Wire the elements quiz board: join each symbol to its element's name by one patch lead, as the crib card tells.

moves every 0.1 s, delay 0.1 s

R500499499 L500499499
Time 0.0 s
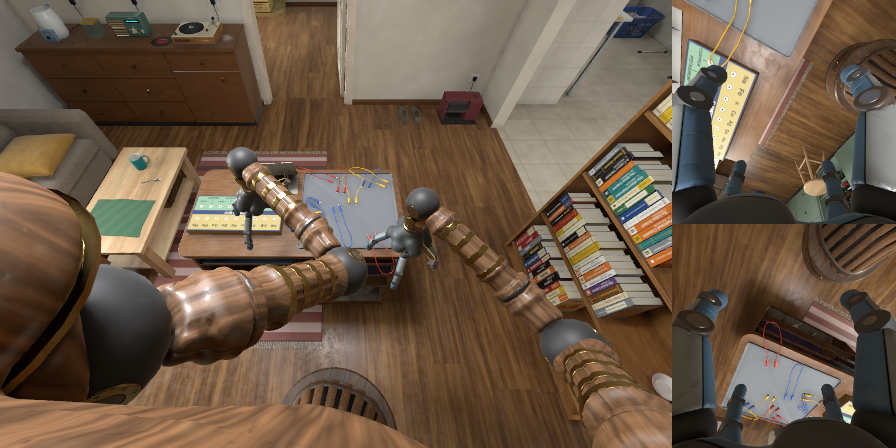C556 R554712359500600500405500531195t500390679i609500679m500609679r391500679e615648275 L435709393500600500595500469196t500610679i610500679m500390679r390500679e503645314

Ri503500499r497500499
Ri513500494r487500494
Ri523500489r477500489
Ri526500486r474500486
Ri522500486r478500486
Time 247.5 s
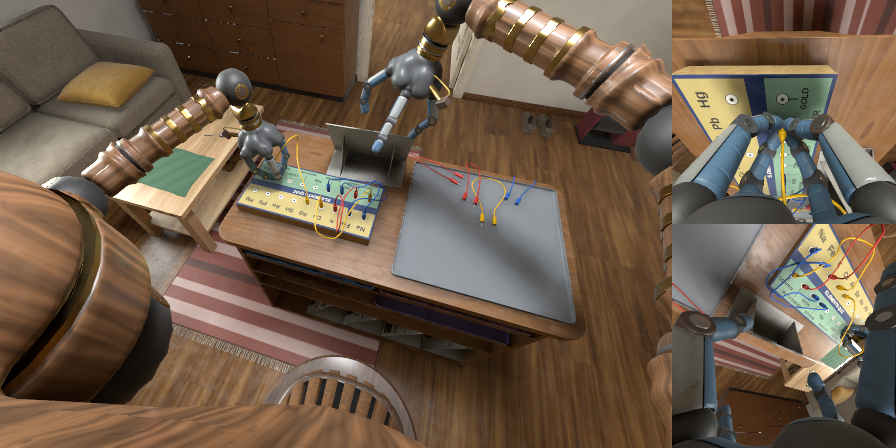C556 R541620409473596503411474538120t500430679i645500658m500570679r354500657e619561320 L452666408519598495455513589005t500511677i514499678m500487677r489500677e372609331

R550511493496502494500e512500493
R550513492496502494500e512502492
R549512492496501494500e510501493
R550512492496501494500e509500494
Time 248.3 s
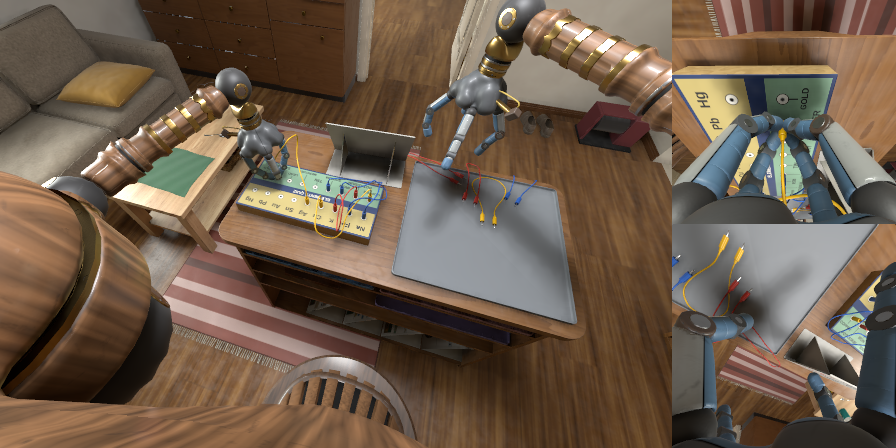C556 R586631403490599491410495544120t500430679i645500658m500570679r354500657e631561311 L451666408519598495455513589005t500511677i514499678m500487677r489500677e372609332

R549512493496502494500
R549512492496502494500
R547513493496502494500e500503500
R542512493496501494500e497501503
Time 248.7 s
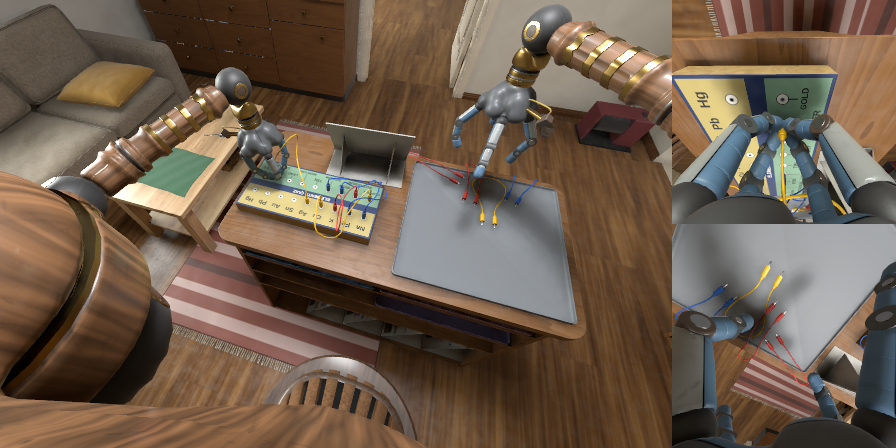C556 R608637401498599485411505546120t500430679i645500658m500570679r354500657e634562309 L451666408519598495455513589005t500511677i514499678m500487677r489500677e372609331

R535509494497501494500e496502504
R525506496498501495500e495503504
R516503498499501496500e494500505
R507501498e495502505
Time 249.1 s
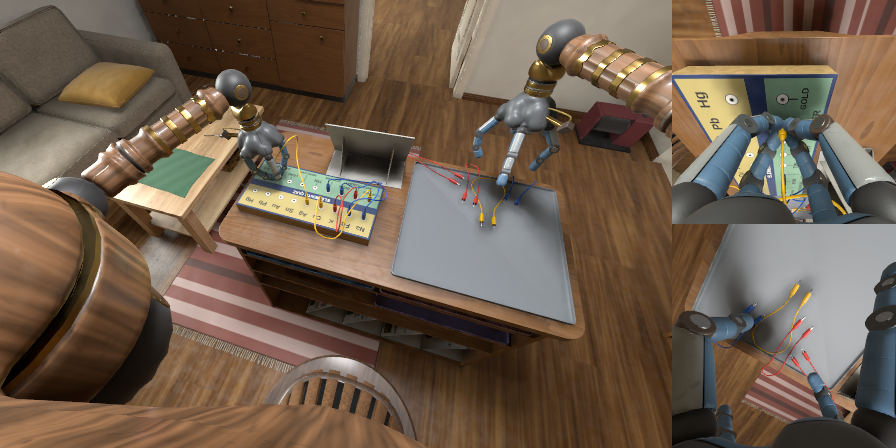C556 R621641399504598481413513547120t500430679i645500658m500570679r354500657e634563309 L451666408519598495455513589005t500511677i514499678m500487677r489500677e372609331

R502499498500500499500e495503505
Re495502505 Lt500476483m501535473
hold
R500500499t500503500m500497500 Lt500481488i470501479m501528481r528499480
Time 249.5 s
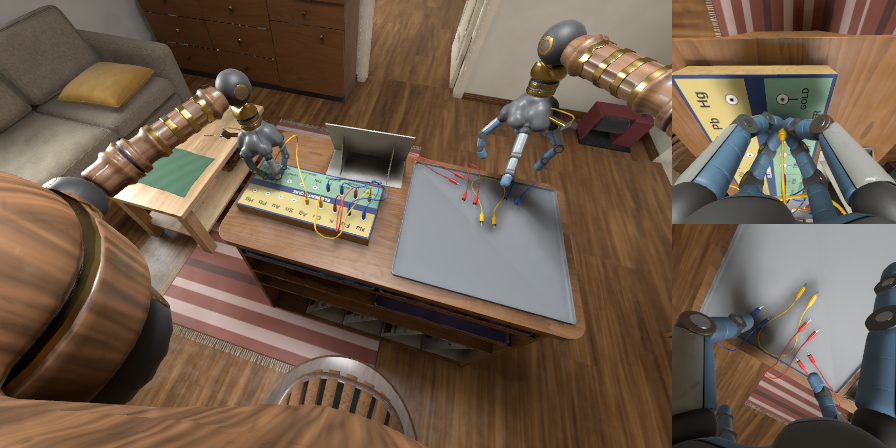C556 R623641399506598480413515548120t500430679i645500658m500570679r354500657e634563309 L451666408519598495455513589005t500511677i514499678m500487677r490500677e372609331

R500500503501501500500t500508500m500492500 Lt500493496i489500494m500510494r510500494
R501500508502502500500t500512500m500488500 L501498499t500501500i501500500m500499500r499500500
R501500514503503500500t500512500m500488500 L501492499i501500500m500499500r499500500
R502501519504504500500t500512500m500488500 L501484499t500501499i501500499m500499499r499500499
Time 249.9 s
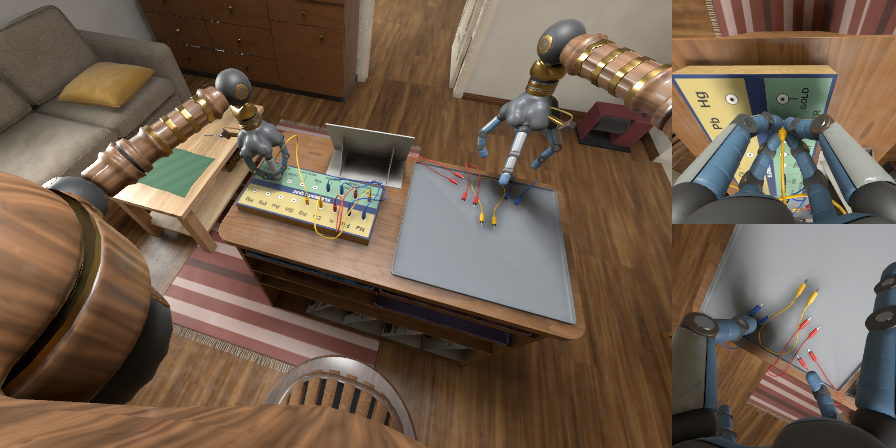C556 R623642402505598482414514550102t500440679i645500658m500562679r354500657e631564311 L451666408519598495455513589009t500513678i516500679m500485678r488501678e372609332

R502502522505505500500t500512500m500488500 L501472499t500501499i501500499m500499499r498500499
R502503522505505500500t500512497m500488498 L501462498t500506500i504500499m500495500r493500500
R502506522505505500500t500512492m500488494 L501458498t500512501i511500500m500488501r487500501e500479511
R502509522505505500500t500511489m500488490 L500457498t500517501i515500500m500483501r482500501e499477511
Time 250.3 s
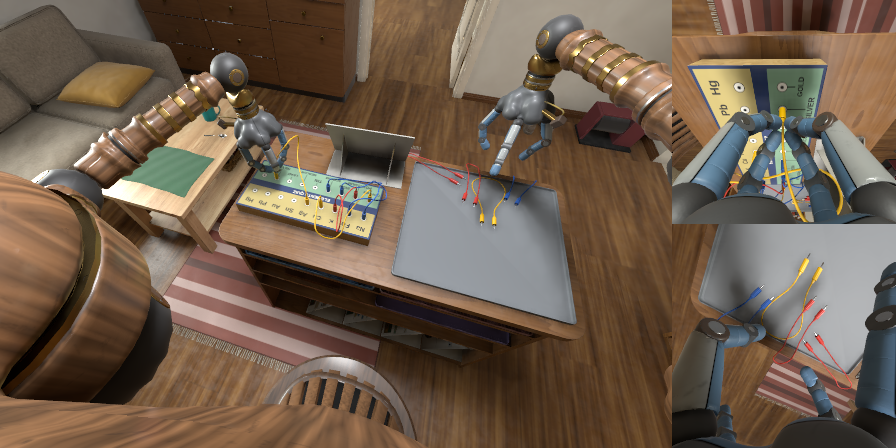C556 R623643412503599487418510557073t500455677i645500658m500547678r354500657e623566317 L452653408519598495455513589016t500517678i519500678m500482677r484501677e370602334

R502512520506505499500t500511488m500489487 L500457499499500497500t500515501i514500501m500485501r484500501e500481509
R501515518506505499500t500511492m500488490 L501457499497500493500m500491501e500484507
R501518514506505500500m500489494 L502456498496500491500m500496501e497478506
R501521510506505500500m500490498 L505458497496500490500e495473505
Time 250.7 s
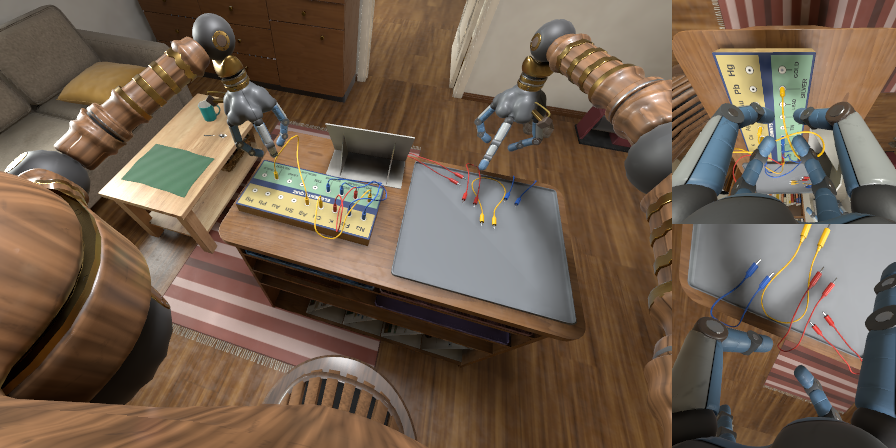C556 R624649422502600494423506563043t500470664i645500658m500532664r354500657e615570321 L452633408525596493456518588048t500534679i534500679m500466678r467501678e368593336

R501522506505505500500t500502499m500489499 L512462495496500490500t500501500e500482506
R501522503505505500500t500502499m500494499 L520468492496500489500e506497507
R501518500504504500500t500505500m500494500 L529483489496500489500e510509507
R501511498503502500500t500505500m500495500 L534496487497501490500
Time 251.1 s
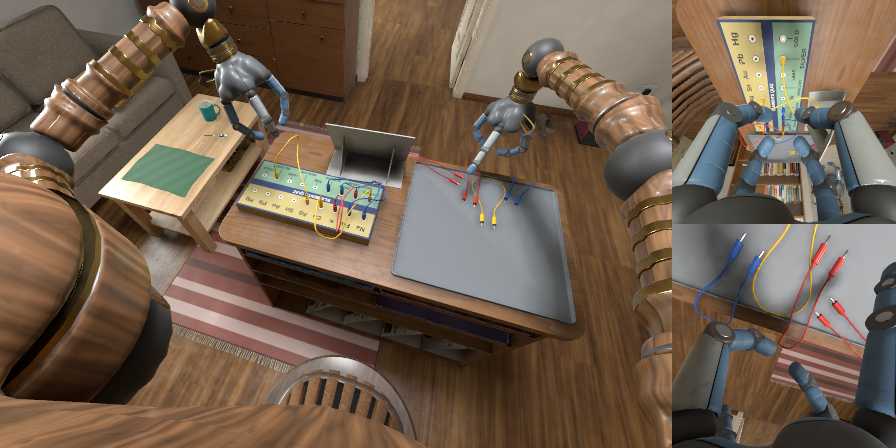C556 R624659425502600500428501569029t500473663i645500658m500522663r354500657e616575321 L459618405540591488460529587049t500535679i534500679m500466679r466501679e369589338

R499505498502501500500t500505500 L529502489498501493500
Rt500505500 L518502492498500495500
R500498498t500505500 L509500495
Rt500501499m500497498r501500501
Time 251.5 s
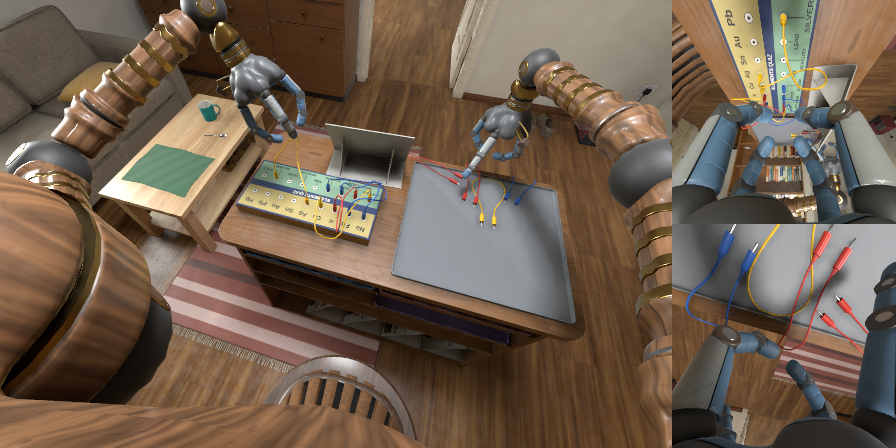C556 R624662426502600502429500571018t500480663i645500658m500517663r354500657e618576320 L470619401548586485463536586050t500535679i534500679m500466679r466501679e371595338

Rt500503498i498500502m500494496r505500504 L501499499
Rt500501500i501500499m500501500r500501500
R501501497m500502501r499500499
R500508497
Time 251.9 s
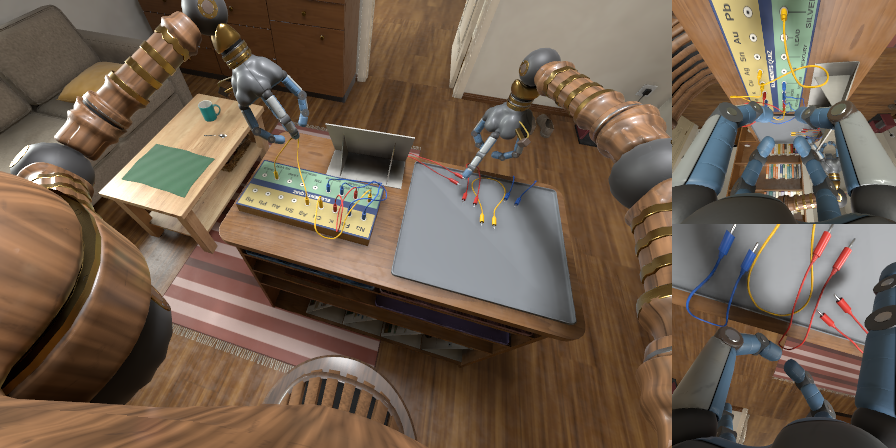C556 R624662426502600502429500570012t500483662i644500659m500515661r356500659e618576320 L470619402548586485463536586050t500535679i534500679m500466679r466501679e372595338

R499516497i502500498
R498522496
R499525496
R499526497500500500500
